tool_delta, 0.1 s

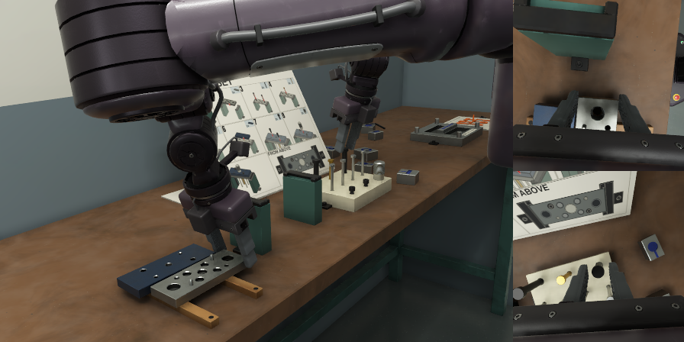R 199 277 1109, -19 95 23, 79 0 62, 29. L -49 346 704, 21 94 26, 76 0 -65, 56. Base. Camera 375, -1 29 96, 100 4 0

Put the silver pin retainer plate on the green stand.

R501500501 L500511501500500500490 B500500500
